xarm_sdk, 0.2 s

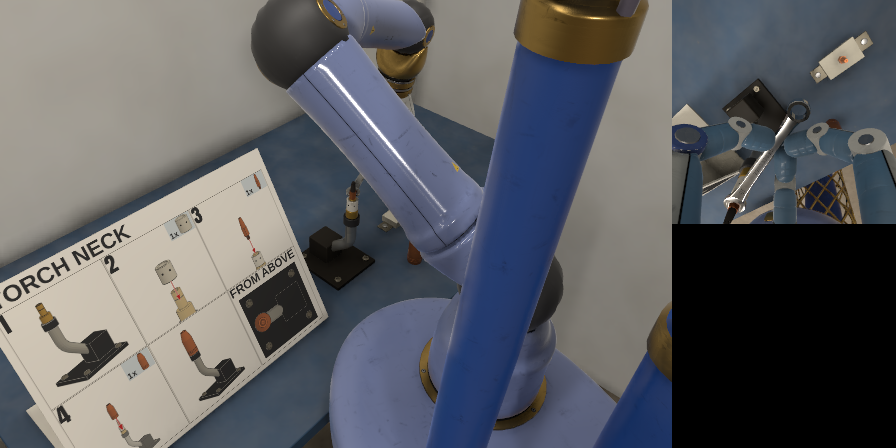R 465 -70 1024, 11 9 -99, -74 -66 -14, 6, tips 0 -16 133, 7 5 132, -7 5 132. Base. Camera -265 391 1619, 67 -36 -65, -45 -89 2
arm.set_servo_cartesian([464.8, -69.6, 1023.6, -171.8, -0.3, -48.6])
arm.set_gripper_position(36)
arm.move_thumb(0.0, -16.4, 132.9)
arm.move_index(6.5, 5.4, 132.1)
arm.move_middle(-6.6, 5.0, 132.4)
base.move(0.0, 0.0, 0.0)

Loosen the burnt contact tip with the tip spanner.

arm.set_servo_cartesian([474.0, -61.7, 1023.4, -171.8, -0.3, -42.1])
arm.set_gripper_position(0)
arm.move_thumb(0.0, -13.2, 130.9)
arm.move_index(3.1, 2.0, 129.3)
arm.move_middle(-2.6, 1.8, 129.3)
base.move(0.1, 0.0, 0.0)
